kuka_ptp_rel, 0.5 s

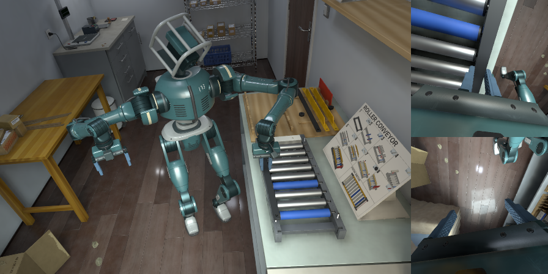R joints 136 100 -111 126 -81 114 -150, 279 -420 202, 0 0 -100, 0 100 0, 110. L joints 93 43 -95 98 -90 85 33, 487 190 97, 4 -1 -100, -38 -92 -1, 23. Torso joints 341. Base. Camera 1250 -288 972, -76 22 -61, 37 92 -12

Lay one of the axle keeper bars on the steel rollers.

R: PTP_REL {A1 -0.01, A2 -0.06, A3 -0.03, A4 -0.03, A5 0.01, A6 -0.03, A7 0.01}
L: PTP_REL {A1 -1.75, A2 -0.22, A3 -0.67, A4 -0.34, A5 -1.49, A6 -1.66, A7 0.04}
L: GRIP(0.1)
